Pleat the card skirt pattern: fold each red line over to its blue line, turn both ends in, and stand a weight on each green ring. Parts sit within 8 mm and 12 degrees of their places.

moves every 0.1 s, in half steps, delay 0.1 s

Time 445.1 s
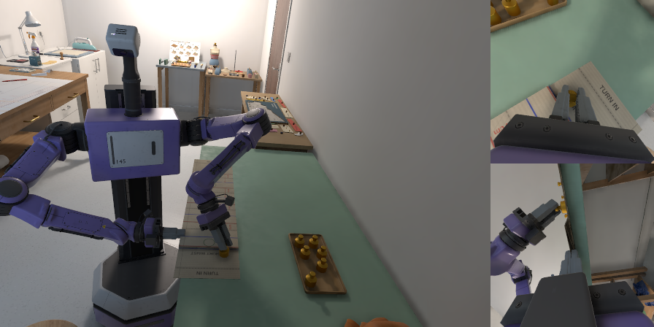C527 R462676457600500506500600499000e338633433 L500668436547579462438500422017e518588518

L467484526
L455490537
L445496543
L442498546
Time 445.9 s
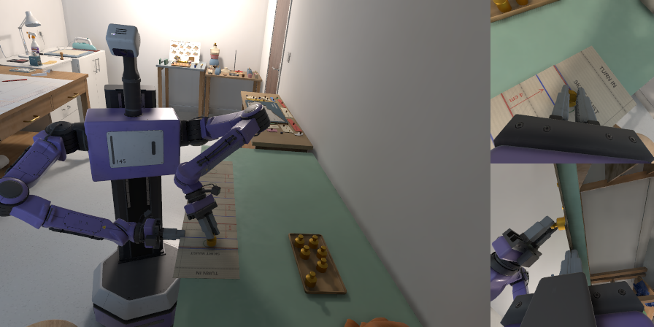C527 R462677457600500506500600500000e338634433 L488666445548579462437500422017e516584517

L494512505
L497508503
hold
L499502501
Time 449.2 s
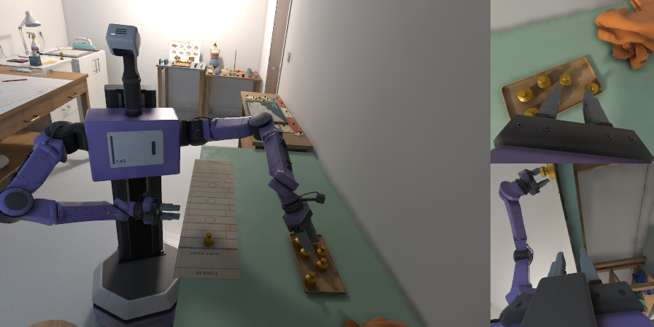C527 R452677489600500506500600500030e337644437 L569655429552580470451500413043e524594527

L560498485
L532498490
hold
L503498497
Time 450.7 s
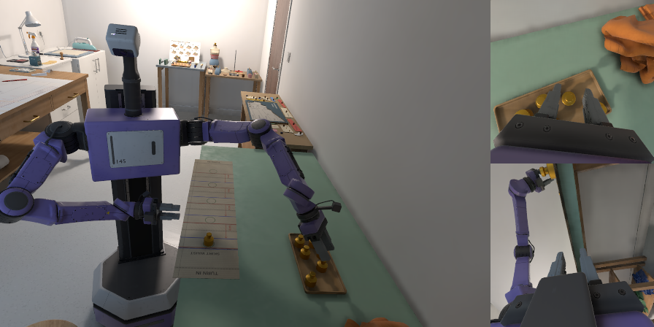C527 R452677489600500507500600500030e337644437 L579661427553580471452500412043e523600521

L500536500
L500522500500498500500
L500510500
hold
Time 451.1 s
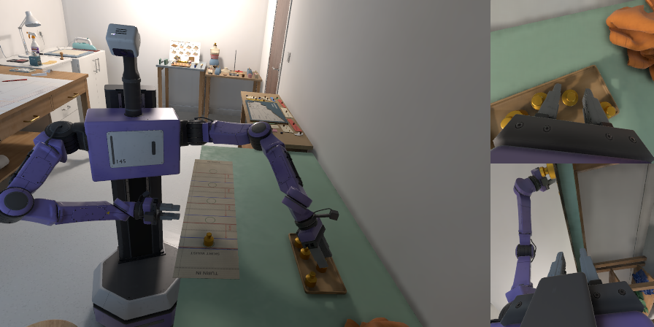C527 R452677489600500507500600500030e337644437 L579667427553580471452500412043e524602520

hold
hold
L500500500500500500460
L500498500500500500460
L500498500500500500466
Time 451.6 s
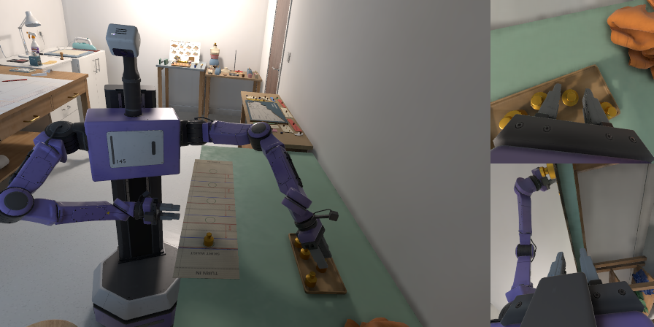C527 R452677489600500507500600500030e337644437 L579668427553580471453500412034e524602520

hold
L499494501
L499482501
L496462501
L491436503
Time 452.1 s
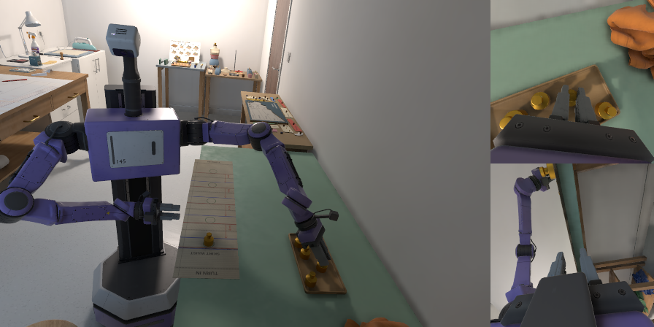C527 R452677489600500507500600500030e337644437 L579667427553580471453500412017e524602520

L474426508499498499500
L448428515499494499500
L420446523500490500500
L393468529501486499500
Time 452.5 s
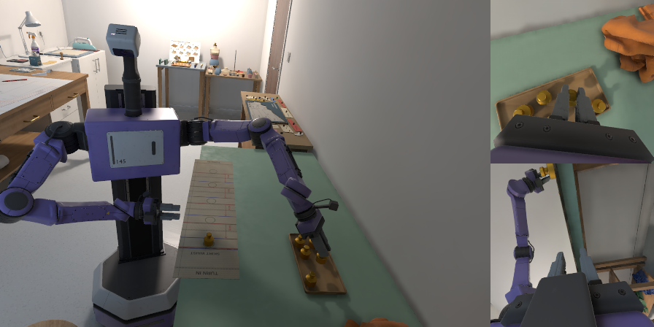C527 R452677489600500507500600500030e337644437 L576658428554579471453499412017e524597523

L374484532501484499500
L364494536500482500500
L363498537500482500500
L363500540501482501500
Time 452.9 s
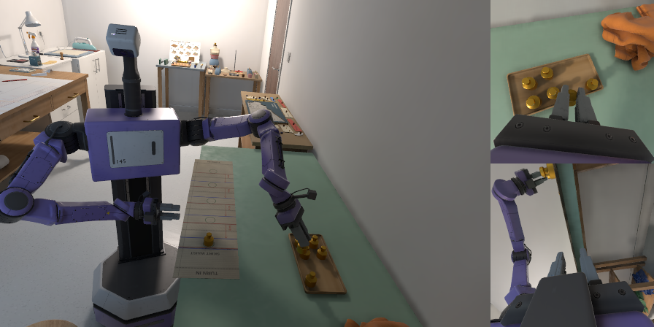C527 R452677489600500507500600500030e337644437 L559653432556579475460500408017e523591527

L361500539501482501500
R500500500 L361500539501482501500
R503500500 L361502539500482500500
R511500500 L361500539500482500500
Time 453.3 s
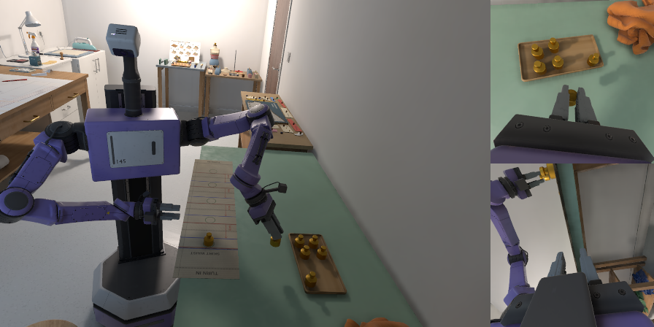C527 R452677489600500507500600500030e337644437 L538653438558579481469500405017e521586528

R520500501 L361506539500482500500
R530500503 L360514537500482500500
R532500503 L370528536500484500500
R535500503 L384546531501486501500
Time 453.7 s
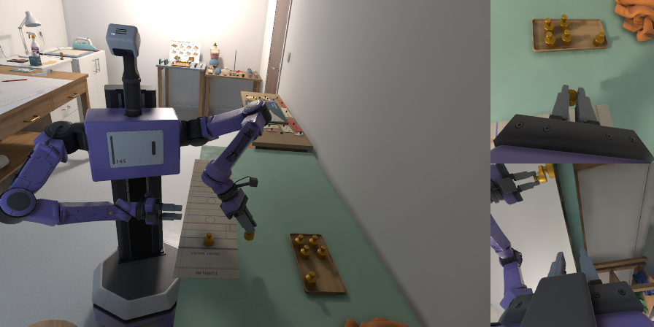C527 R454677489600500507500600500030e339645437 L516654444560579486478499402017e517581523

R530500503 L413560524501488501500
R524500502 L443568515
R514500501 L468564510
L486550505
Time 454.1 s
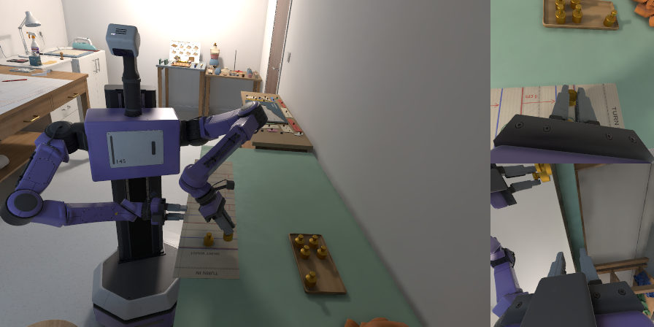C527 R459677489600500507500600500030e344646437 L501662448560579491485500401017e513582514

L494532503
hold
hold
hold
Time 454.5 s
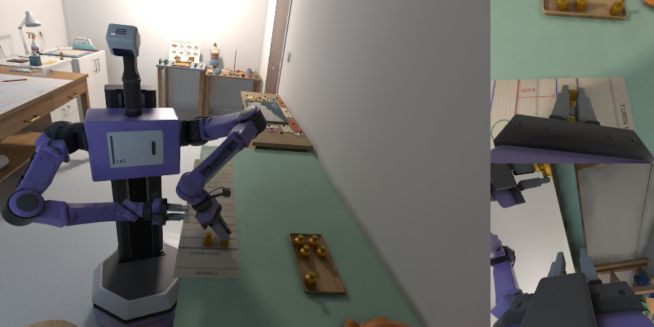C527 R460677489600500507500600500030e345646437 L500668448560579491485500401017e512585511

R501500499
hold
hold
R500500500500500500470
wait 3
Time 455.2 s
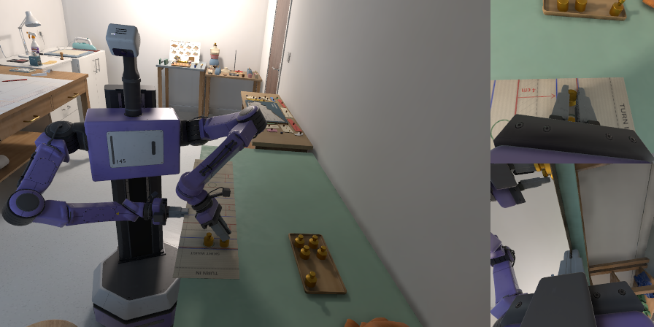C527 R460677489600500507500600500000e345646437 L500668448560579491486499401017e512585511

R500496500
R500490500
R500478494
R500464489
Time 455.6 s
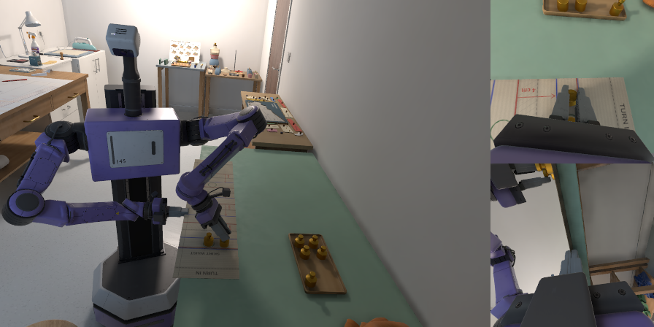C527 R460677489600500506500600500000e345645437 L499668448560579491486499401017e512585511

R501456477
R503452462e481466488
R505458449
R505470441
